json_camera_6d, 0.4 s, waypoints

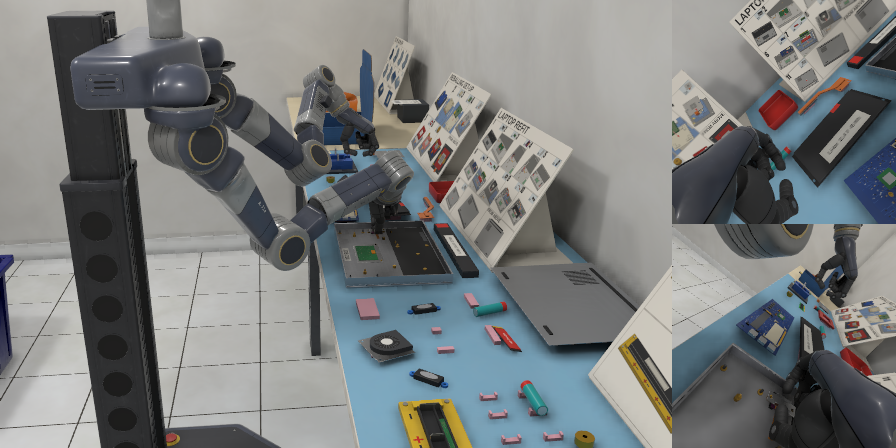R 97 14 1650, -1 87 49, -7 -49 87, 6, tips 18 32 107, 18 62 108, 6 44 73, -9 39 63, -22 40 57. L 67 -186 1899, 0 94 35, -100 -3 8, 4, tips 18 -33 106, 19 -61 108, 6 -43 74, -10 -40 66, -22 -39 60. Base. Camera 620, 0 -93 -36
{"right": {"position": [0.097, 0.014, 1.650], "rotation": [-0.997, 0.030, -0.068, -0.074, -0.488, 0.870], "gripper": 0.006, "thumb": [0.018, 0.032, 0.107], "index": [0.018, 0.062, 0.108], "middle": [0.006, 0.044, 0.073], "ring": [-0.009, 0.039, 0.063], "little": [-0.022, 0.040, 0.057]}, "left": {"position": [0.067, -0.186, 1.899], "rotation": [-0.082, 0.350, -0.933, -0.997, -0.027, 0.077], "gripper": 0.004, "thumb": [0.018, -0.033, 0.106], "index": [0.019, -0.061, 0.108], "middle": [0.006, -0.043, 0.074], "ring": [-0.010, -0.040, 0.066], "little": [-0.022, -0.039, 0.060]}, "base": [0.000, 0.000, 0.000]}

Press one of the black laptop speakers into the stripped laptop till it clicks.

{"right": {"position": [0.097, 0.009, 1.648], "rotation": [-0.997, 0.030, -0.068, -0.074, -0.488, 0.870], "gripper": 0.002, "thumb": [0.018, 0.036, 0.107], "index": [0.019, 0.057, 0.108], "middle": [0.006, 0.044, 0.074], "ring": [-0.010, 0.040, 0.066], "little": [-0.022, 0.039, 0.060]}, "left": {"position": [0.067, -0.185, 1.899], "rotation": [-0.082, 0.350, -0.933, -0.997, -0.027, 0.077], "gripper": 0.004, "thumb": [0.018, -0.033, 0.106], "index": [0.019, -0.061, 0.108], "middle": [0.006, -0.043, 0.074], "ring": [-0.010, -0.041, 0.065], "little": [-0.021, -0.039, 0.059]}, "base": [0.000, 0.000, 0.000]}
